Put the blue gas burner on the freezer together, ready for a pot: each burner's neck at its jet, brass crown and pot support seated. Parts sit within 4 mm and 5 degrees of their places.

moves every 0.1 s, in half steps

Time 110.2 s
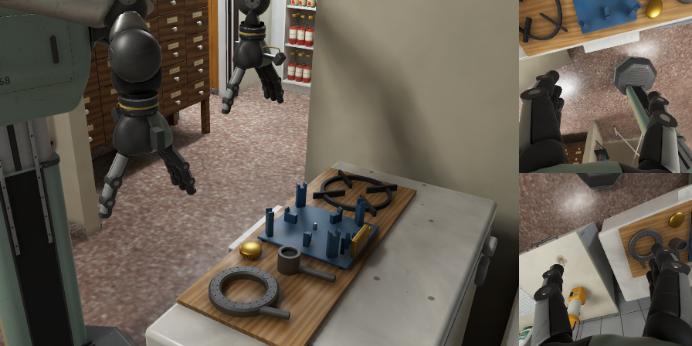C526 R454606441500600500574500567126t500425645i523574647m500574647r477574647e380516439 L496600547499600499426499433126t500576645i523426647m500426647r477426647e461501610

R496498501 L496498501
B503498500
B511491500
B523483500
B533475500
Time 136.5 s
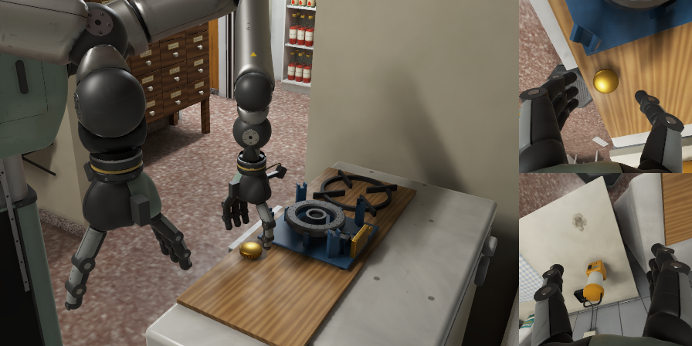C526 R459606387500600500574500567126t500425645i523574647m500574647r477574647e384516385 L497655491500600500561500421084t500554645i523452647m500452647r477451647e493534547

L496520499t500493500i500512500m500511500r500511500
L496518499t500493499i500512500m500511500r500512500
L498518500t500492499i500512500m500512500r500512500
L498520500t500491500i500512500m500512500r500512500
L496520501t500490500i500505500m500505500r500505500
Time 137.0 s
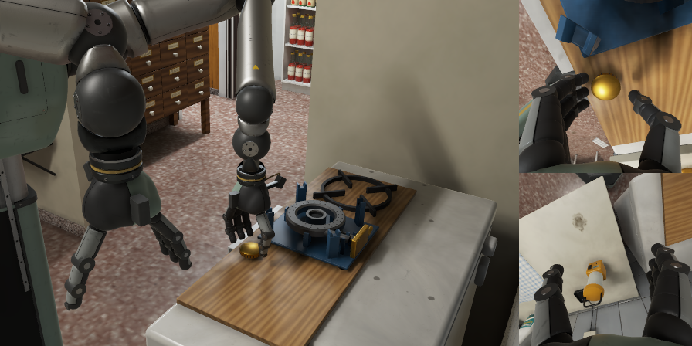C526 R459606387500600500574500567126t500425645i523574647m500574647r477574647e384516385 L497661491500600500562500421057t500544645i523469647m500469647r477469647e495537544

L496518499t500490500i500505500m500505500r500505500
L498516500t500489500i500503500m500503500r500504500
L498508500t500495500i500501500m500501500r500501500
Lt500495499i500503499m500504499r500503499
Lt500486497i500507498m500510498r500507498
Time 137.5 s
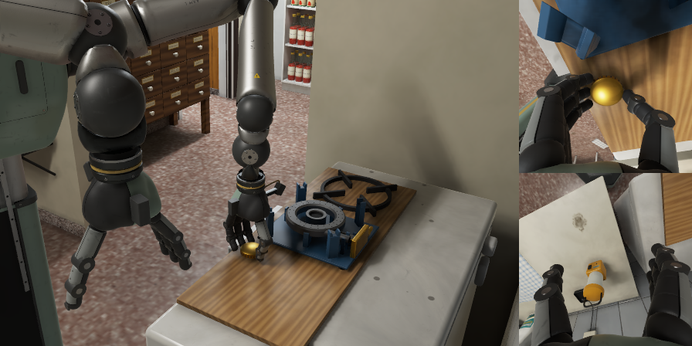C526 R459606387500600500574500567126t500425645i523574647m500574647r477574647e384516385 L497665491500600500562500421046t500535645i523474647m500471647r477474647e496538542

Lt500478493i500512497m500515496r500512497
hold
Lt500477493i500512497m500520495r500509498
Lt500479494m500521495r500505499
Lt500481495r500504499
Lt500482495i500511497m500520495r500503499
Lt500483496i500510498m500519496r500502500
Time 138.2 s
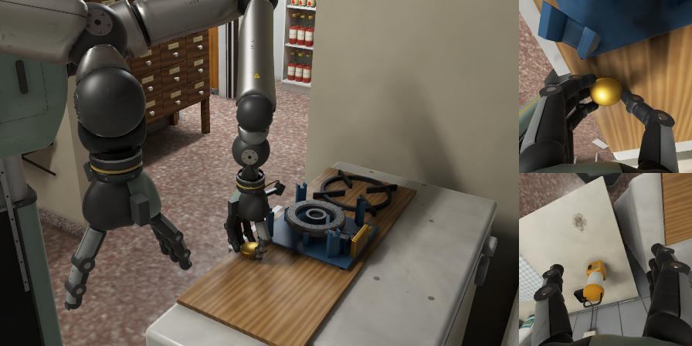C526 R459606388500600500574500567126t500425645i523574647m500574647r477574647e384516385 L497665491500600500562500421044t500532644i523478646m500471647r477483645e496538542

Lt500483496i500509498m500518496r500501500
Lt500484496
L498494500t500485497i500508498m500517496
L498472500t500486497i500507498m500516496r500501500
L496442501r500499500
L497414503t500486497
L501398506t500487497
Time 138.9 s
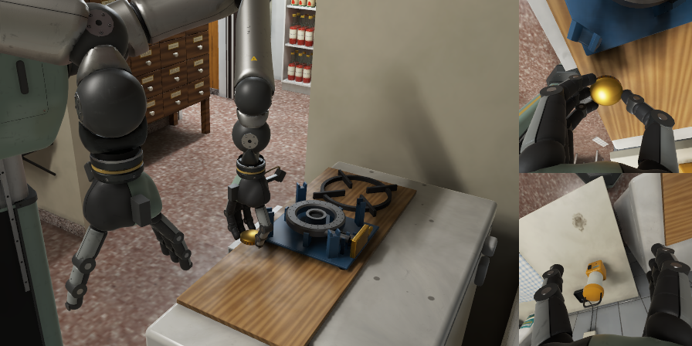C526 R459606387500600500574500567126t500425645i523574647m500574647r477574647e384516385 L497654491500600500561500421044t500532645i523478646m500471647r477482645e493534548

L527406520m500515496
L556424536
L580456549
L592484558t500486497m500516496r500501500
L595496561
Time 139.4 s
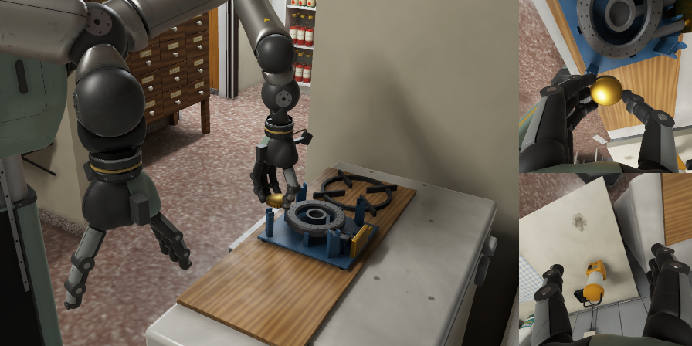C526 R459606388500600500574500567126t500425645i523574647m500574647r477574647e384516385 L513638500499600500561500421044t500533645i523478646m500471647r477482645e485531560

L595498559
L582514548
L565530540
L539542526
L515542511
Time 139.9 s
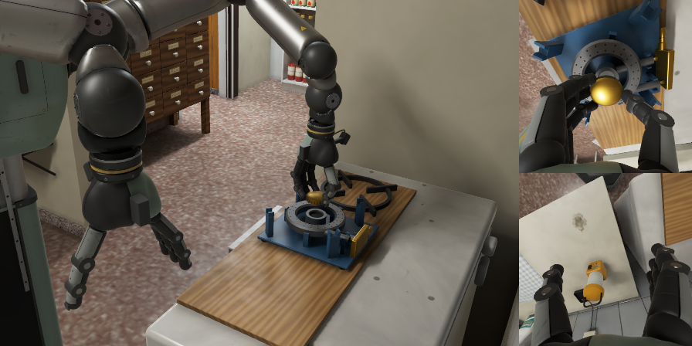C526 R459606387500600500574500567126t500425645i523574647m500574647r477574647e384516385 L534645513499600500561501421044t500533645i523478646m500471647r477482645e488534558

L500524502
hold
hold
hold
hold
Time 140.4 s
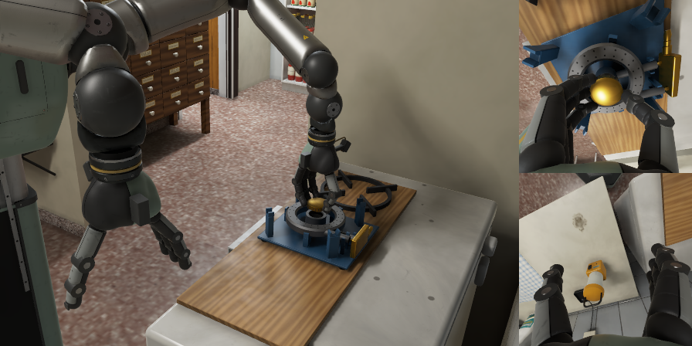C526 R458606388500600500574500567126t500425645i523574647m500574647r477574647e384516385 L534649513500600500561500421044t500533645i523478646m500471647r477482645e489536558

hold
L496498499
L495502497
L493506498
L494506499
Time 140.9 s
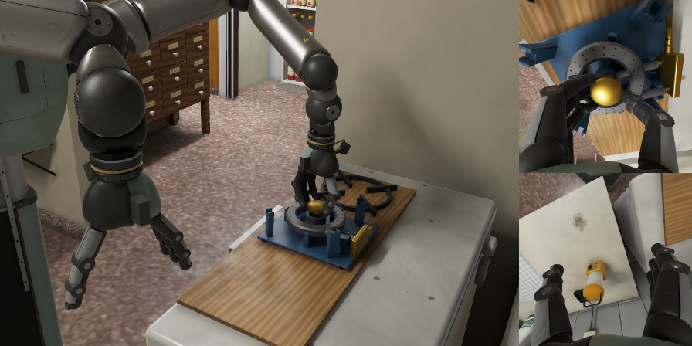C526 R459606388500600500574500567126t500425645i523574647m500574647r477574647e384516385 L534650513500600500561500421044t500533645i523478646m500471647r477482645e489536557

L496506501
L497506503
L496506501
L498506500
L498506500
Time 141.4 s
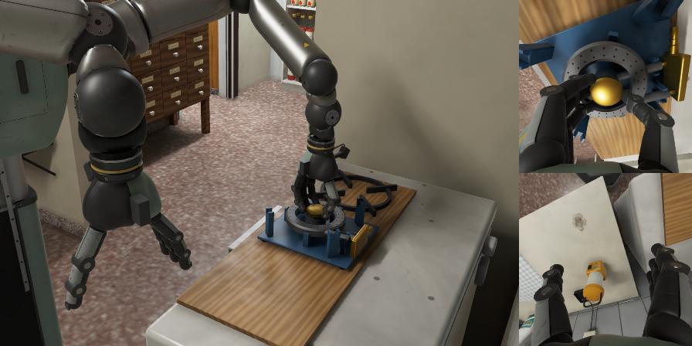C526 R459606388500600500574500567126t500425645i523574647m500574647r477574647e384516385 L534653513500600500561501421044t500533645i523478646m500471647r477482645e490538557

L496506501
L496504501
L496496501
hold
hold
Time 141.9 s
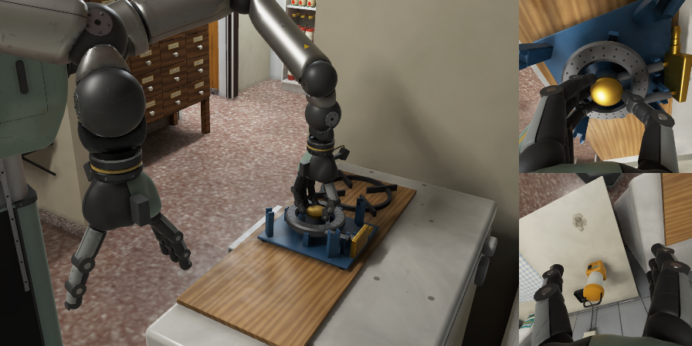C526 R459606388500600500574500567126t500425645i523574647m500574647r477574647e384516385 L534653513500600500561501421044t500533645i523478646m500471647r477482645e490538556

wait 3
Lt500489498i500505499m500512497
Lt500496499i500502499m500505499
L496494501t500501500i500499500m500499500r500499500
L497490503
L499466504i500499500m500499500r500498500
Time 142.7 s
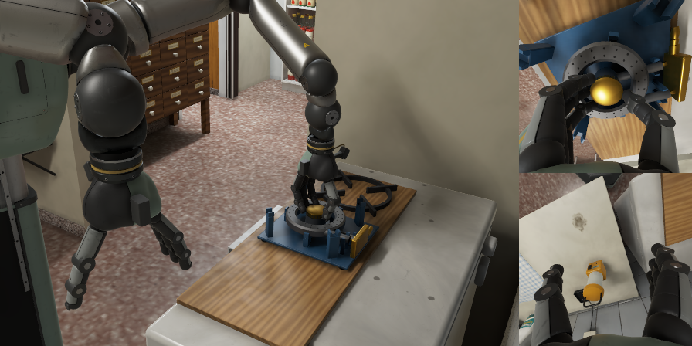C526 R459606387500600500574500567126t500425645i523574647m500574647r477574647e384516385 L534652513500600500561501421047t500535645i523477646m500470647r477482645e490538557

L502440510500502498500t500501500i500499500
L516432533502516500500t500503500i500495500m500498500r500494501
L531442558502534500500t500506500i500489500m500495499r500487501
L540464571502544500500t500509500i500486500m500492499r500482501
L542488572502550501500t500511500i500485500m500490499r500482500
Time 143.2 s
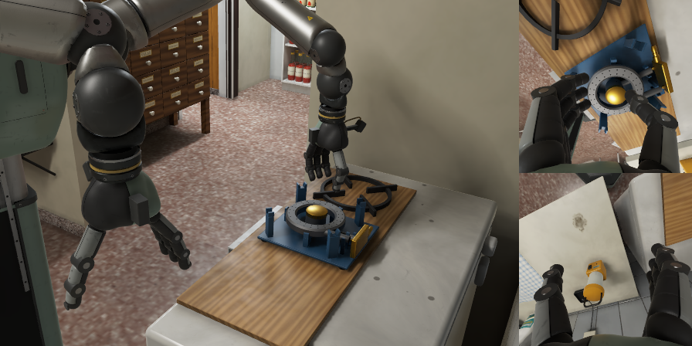C526 R458605388500600500574500567126t500425645i523574647m500574647r477574647e384516385 L542639525500600501538501408059t500540645i523466646m500464646r477467646e485530560

L541498568504552501500t500512500i500486500m500489500r500484500
L538500563504552499500t500513500i500487500m500488500r500486500
L537498561504552499500t500513500i500488500m500488500r500487500
L535498561504552499500t500513500i500488500m500488500r500488500
L535500561504552499500t500513500i500489500m500488500r500488500
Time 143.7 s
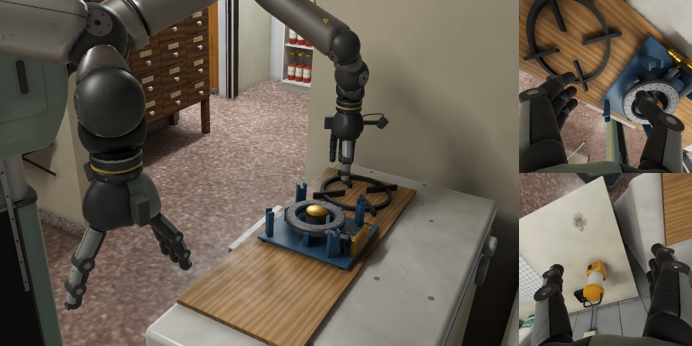C526 R458606387500600500574500567126t500425645i523574647m500574647r477574647e384516385 L553640543501600503489503401094t500558645i523446647m500446647r477446647e487527555

L538508563504552499500t500511500i500489500m500488500r500489500
L537526559502550500500t500510500i500489500m500489500r500489500
L534542554502546500500t500512500i500491500m500489500r500489500
L521548534501534498500t500510499i500490500m500490500r500492501e525534475
L508544515501522498500t500511496i500490498m500489498r500490498e519526477
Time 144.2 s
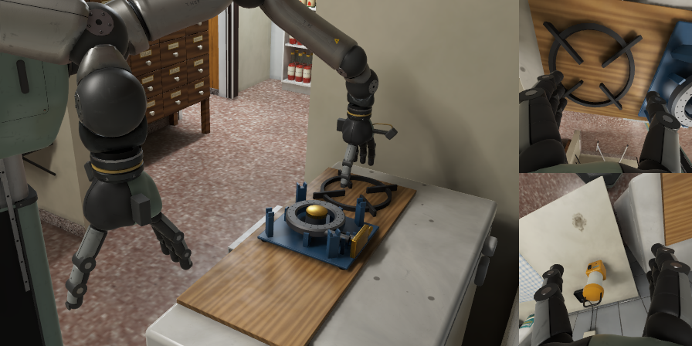C526 R459606388500600500574500567126t500425645i523574647m500574647r477574647e384516385 L562650557502600504452505413126t500574645i523430647m500428647r477430647e492533549

L499526502501512498500t500512494i500488496m500489496r500489496e513518485
L496506499t500515491i500488494m500489494r500487493
Lt500515491i500487493m500488493r500487493
Lt500513491i500488493m500489493r500488493
Lt500508494
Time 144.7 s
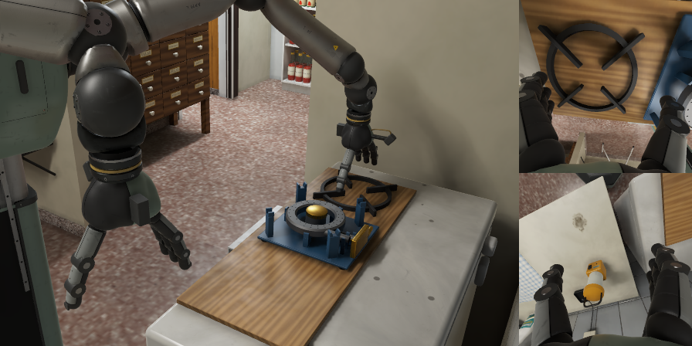C526 R458606388500600500574500567126t500425645i523574647m500574647r477574647e384516385 L563652557503600505449506414126t500592634i523412638m500412638r477412638e493535548

Lt500503497m500496497r500496497
Lt500500499
L496510499t500495504i500506504m500506504r500507504
L494534499t500492506i500510506m500510507r500511507
L494552501499498502500t500490507i500512507m500513508r500513508
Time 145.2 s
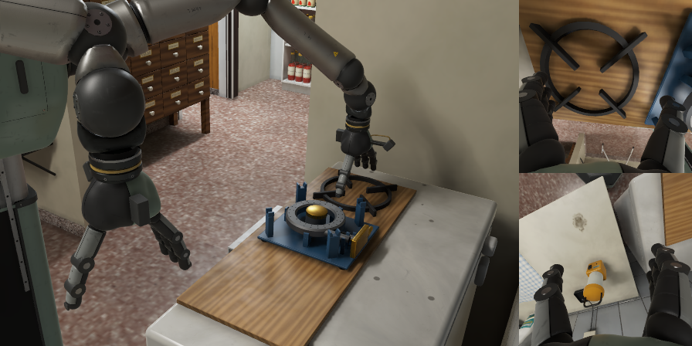C526 R458606387500600500574500567126t500425645i523574647m500574647r477574647e384516385 L562658557503600504449505414126t500589636i523416641m500416641r477417641e494537547

L498556500t500489508i500512507m500513507r500511507
L498548499500500500500t500490507i500511505m500512504r500511504
L496534499t500489505i500510503m500512502r500511502
L494518499t500489503i500510501m500510501r500510501
Lt500489502i500501501m500509500r500500501
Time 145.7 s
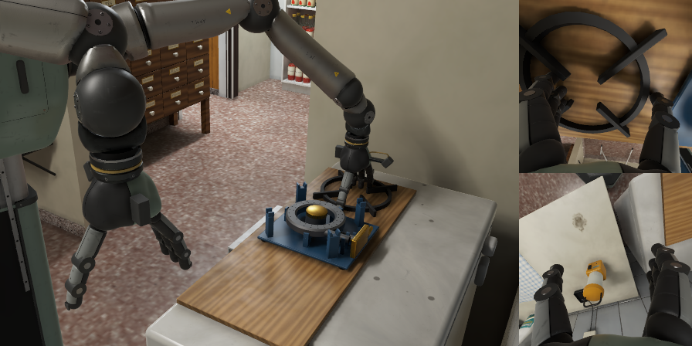C526 R458606388500600500574500567126t500425645i523574647m500574647r477574647e384516385 L562667557502600504450505414126t500578643i523428645m500435647r477430646e497546545

Lt500490502m500505500r500499501
L496502501t500490502m500505500
Lt500488502m500505500
Lt500485502
Lt500486503m500500501
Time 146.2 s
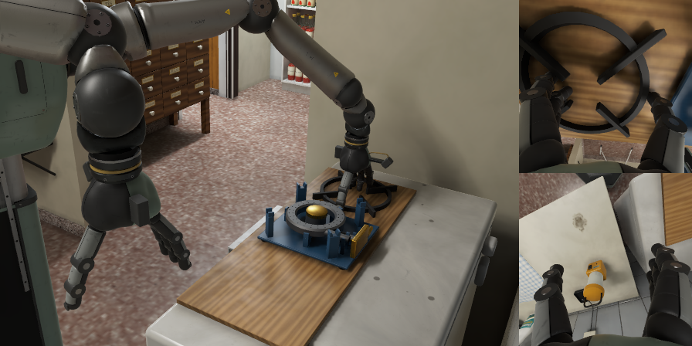C526 R458606387500600500574500567126t500425645i523574647m500574647r477574647e384516385 L562667556502600503449503414113t500572643i523426646m500442647r477428646e497546545

Lt500490505i500505502m500502501r500505502
Lt500482506i500510503m500507501r500510503
Lt500471506i500515504m500513501r500514504
Lt500469505i500514504m500512501r500513503
Lt500468504i500514503m500509500r500514503
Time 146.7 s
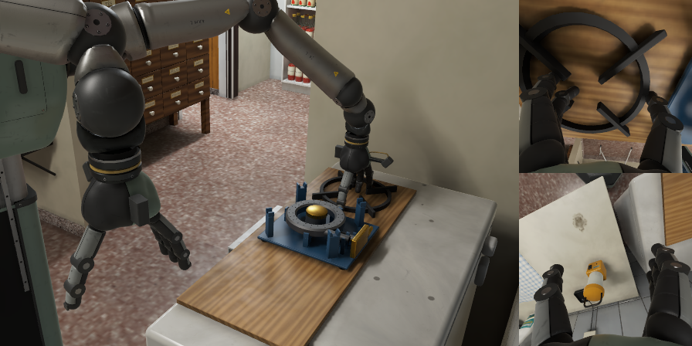C526 R458606387500600500574500567126t500425645i523574647m500574647r477574647e384516385 L562667556501600502449503414100t500570645i523429647m500453648r477431647e497547546

Li500515503
Lt500468503r500515502
Li500517503r500517502
L497492505503500497500r500517503
L496472501502500500500
L498444499500500500500m500503500
